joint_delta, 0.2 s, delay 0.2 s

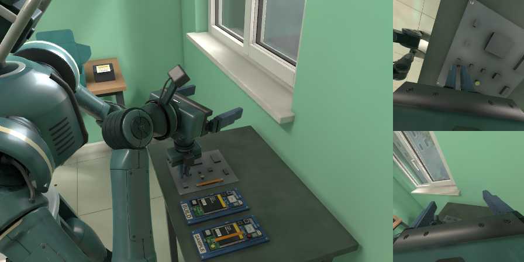R joints 41 35 -13 143 -131 74 32, 436 -111 470, 78 60 -16, 59 -80 -12, 110. L joints 26 31 -41 99 37 -105 -34, 414 222 27, -4 11 -99, 95 30 0, 11. Torso joints 448. Base. Camera 299 -669 757, 15 84 -53, 98 -20 -3

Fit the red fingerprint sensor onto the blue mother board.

L405557628531640667414498 B500500500
